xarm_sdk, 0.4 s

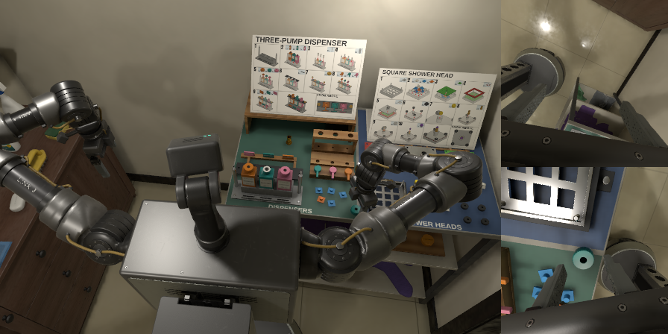R 429 -399 897, 0 1 -100, -94 -34 0, 56. L 380 420 1167, 0 0 -100, 99 16 0, 110. Base. Camera -260 -150 2057, 58 11 -81, 11 -99 -6
right.set_servo_cartesian([428.8, -398.5, 896.9, -179.8, 0.4, -70.2])
right.set_gripper_position(433)
left.set_servo_cartesian([379.8, 419.8, 1166.7, 179.9, -0.1, 99.0])
left.set_gripper_position(850)
base.move(0.0, 0.0, 0.0)

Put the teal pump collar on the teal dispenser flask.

right.set_servo_cartesian([430.0, -396.9, 883.6, -179.8, 0.4, -70.2])
right.set_gripper_position(356)
left.set_servo_cartesian([380.2, 419.9, 1166.4, 179.9, -0.1, 99.0])
base.move(0.1, 0.0, 0.0)
